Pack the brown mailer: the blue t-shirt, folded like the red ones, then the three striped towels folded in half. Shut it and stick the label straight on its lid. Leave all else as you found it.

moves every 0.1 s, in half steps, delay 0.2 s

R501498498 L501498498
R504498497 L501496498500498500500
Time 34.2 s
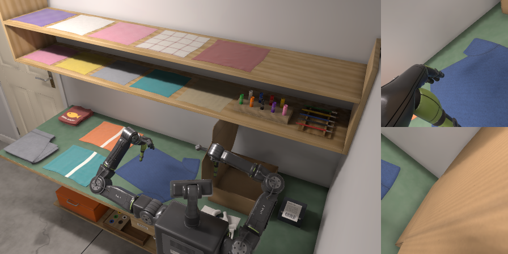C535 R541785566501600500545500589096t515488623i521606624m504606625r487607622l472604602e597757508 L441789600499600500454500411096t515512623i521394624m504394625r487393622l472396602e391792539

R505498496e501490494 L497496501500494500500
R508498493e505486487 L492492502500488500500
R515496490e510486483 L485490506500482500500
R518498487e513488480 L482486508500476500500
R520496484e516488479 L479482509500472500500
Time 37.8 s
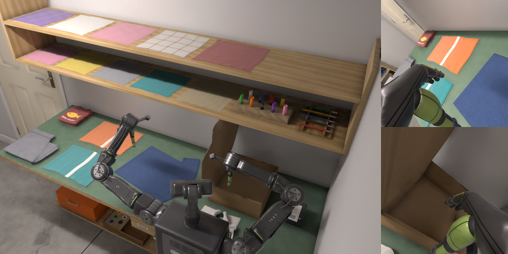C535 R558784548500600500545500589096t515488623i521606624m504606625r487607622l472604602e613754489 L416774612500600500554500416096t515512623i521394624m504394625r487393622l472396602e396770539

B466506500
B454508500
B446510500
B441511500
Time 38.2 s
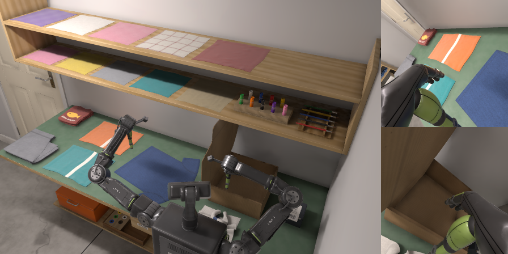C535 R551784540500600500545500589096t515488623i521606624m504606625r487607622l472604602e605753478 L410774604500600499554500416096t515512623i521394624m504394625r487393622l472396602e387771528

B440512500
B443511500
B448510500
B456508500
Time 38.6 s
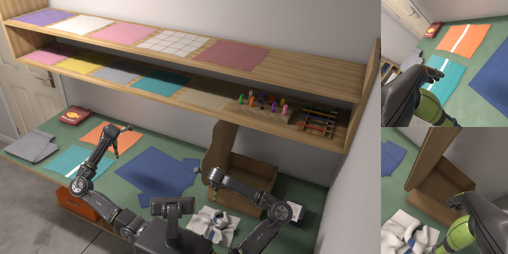C535 R535784519500600500545500589096t515488623i521606624m504606625r487607622l472604602e589754458 L394774583500600500554500416096t515512623i521394624m504394625r487393622l472396602e371770508

B467506500
B481503500
B494502500
B501505500
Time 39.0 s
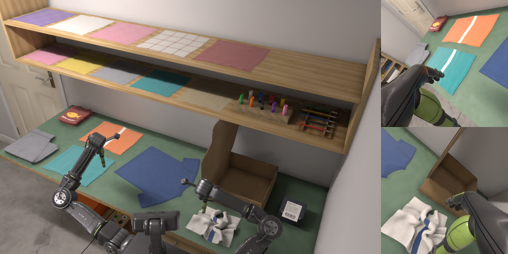C535 R524784504500600501545499589096t515488623i521606624m504606625r487607622l472604602e580754446 L383774568500600500554500416096t515512623i521394624m504394625r487393622l472396602e362770496

B501511500
B500519500
B500526500
B500532500
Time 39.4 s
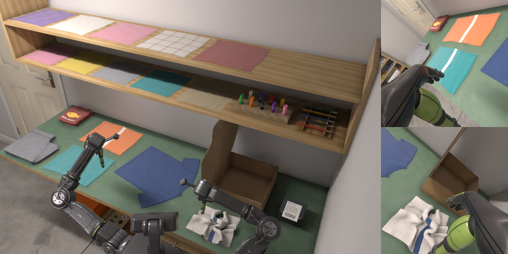C535 R523785507499600500546500589096t515488623i521606624m504606625r487607622l472604602e576754448 L381774571499600499554500416096t515512623i521394624m504394625r487393622l472396602e358771498

B499537501
B500543501
B500548500
B500552500
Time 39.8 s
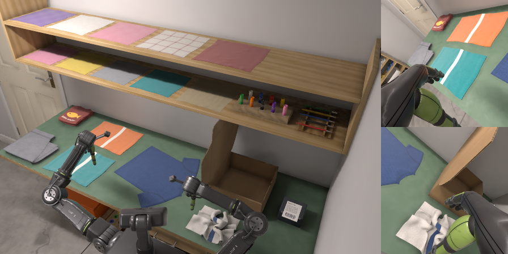C535 R509784513500600500545500589096t515488623i521606624m504606625r487607622l472604602e562754456 L367774577500600500554500416096t515512623i521394624m504394625r487393622l472396602e344771505

B500555500
B500559501
B500562501
B500563501
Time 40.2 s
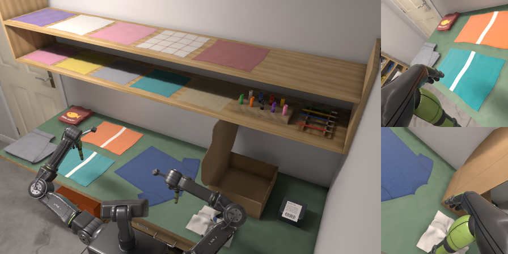C535 R488784524500600500545500589096t515488623i521606624m504606625r487607622l472604602e540754466 L346774587500600500554500416096t515512623i521394624m504394625r487393622l472396602e323771516

B500563500
B500563500
B500562500
B500561501
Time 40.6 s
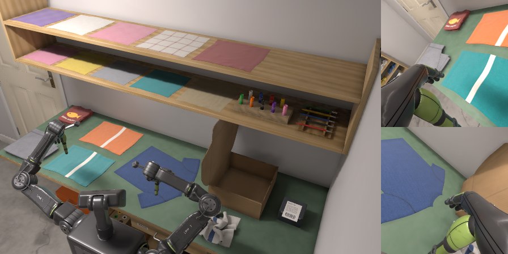C535 R463784536500600500545500589096t515488623i521606624m504606625r487607622l472604602e516754479 L321774600500600500554500416096t515512623i521394624m504394625r487393622l472396602e298770528

B500559501
B500556501
B500552500
B500548500
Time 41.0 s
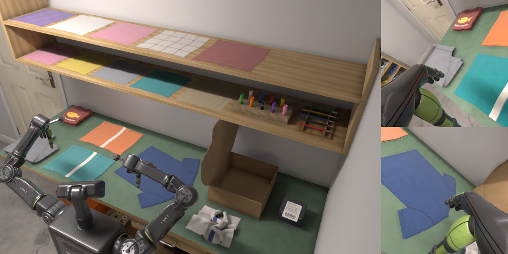C535 R440784548500600500545500589096t515488623i521606624m504606625r487607622l472604602e493754491 L298774611500600500555500416096t515512623i521394624m504394625r487393622l472396602e275770539

B500543500
B500538500
B500532500
B500526501
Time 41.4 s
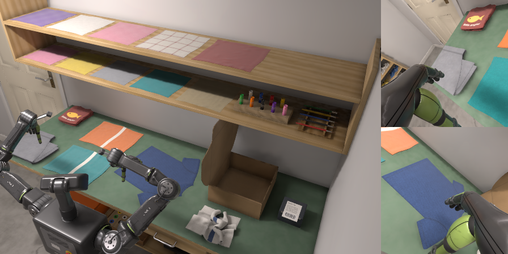C535 R422784557500600500545500589096t515488623i521606624m504606625r487607622l472604602e476754499 L280774620500600500555500416096t515512623i521394624m504394625r487393622l472396602e258770548

B500519501
B500513500
hold
hold
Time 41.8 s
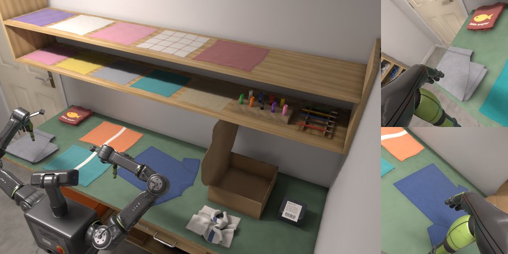C535 R412784562500600500545500589096t515488623i521606624m504606625r487607622l472604602e468754503 L270774625500600500555500416096t515512623i521394624m504394625r487393622l472396602e250770552

hold
hold
hold
hold
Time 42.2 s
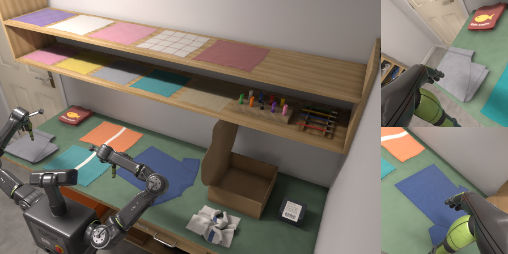C535 R412784562500600500545500589096t515488623i521606624m504606625r487607622l472604602e468754503 L270774625500600500555500416096t515512623i521394624m504394625r487393622l472396602e250770552

R501494498 L501492498
R504482497e500484500 L504480497e500484500
R504468497e500468500 L504466497e500470500
R501458498e499458502 L503456499e500460500
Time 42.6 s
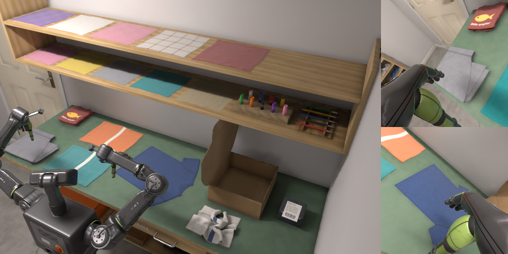C535 R412784562500600500545500589096t515488623i521606624m504606625r487607622l472604602e468753503 L270773625500600500555500416096t515512623i521394624m504394625r487393622l472396602e250769552

R501452498e497456501 L501450498e502454501
R501450498e497456501 L501448498e503454499
R501456498e497460501 L502454497e500458500
R501458498e499460502 L502458497e500460500
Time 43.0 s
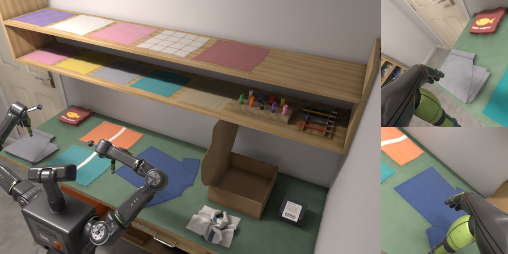C535 R412774562500600500545500589096t515488623i521606624m504606625r487607622l472604602e467743503 L270764625500600500555500416096t515512623i521394624m504394625r487393622l472396602e250759552

R501458498e499460502 L501458498e500460500
R502462497e499460502 L501460498e500462500
R504462497e500460500 L501458498e499462502
R503456499e499458502 L501454498e500460500
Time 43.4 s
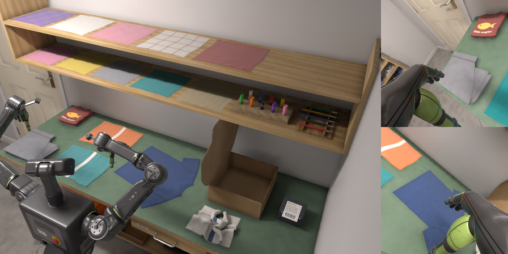C535 R412765562500600500545500589096t515488623i521606624m504606625r487607622l472604602e467735503 L270755625500600500555500416096t515512623i521394624m504394625r487393622l472396602e250750552

R501456498e499458502 L502456497e500460500
R501458498e499458502 L502458497e500460500
R502460497e499458502 L501458498e500460500
R502458497e499458502 L501454498e500460500
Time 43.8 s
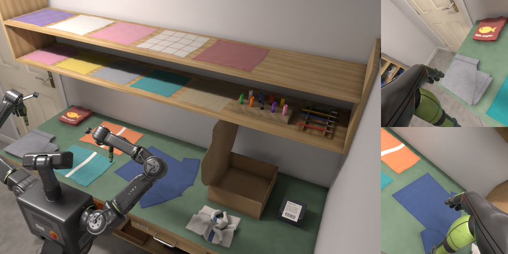C535 R412756562500600500545500589096t515488623i521606624m504606625r487607622l472604602e467726503 L270746625500600500555500416096t515512623i521394624m504394625r487393622l472396602e250741552

R502460497e499460502 L502460497e499462502
R501470498e501464503 L502470497e496472500
Re501478503
hold
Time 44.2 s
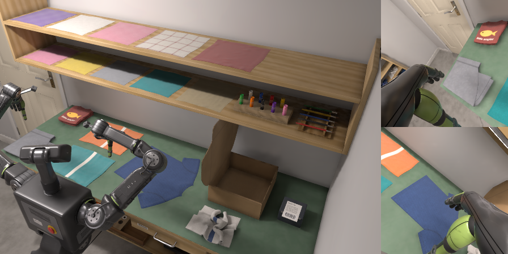C535 R412748562500600500545500589096t515488623i521606624m504606625r487607622l472604602e468717503 L270737625500600500555500416096t515512623i521394624m504394625r487393622l472396602e250733552

R500498496
L502494497
hold
hold
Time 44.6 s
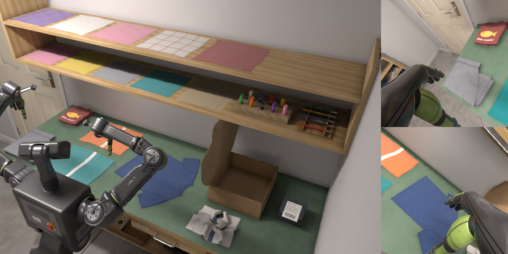C535 R412747562500600500545500589096t515488623i521606624m504606625r487607622l472604602e468716503 L270737625500600500555500416096t515512623i521394624m504394625r487393622l472396602e250733552

hold
R497500498500500504500
R489502499501502510500
R483506497500504516500
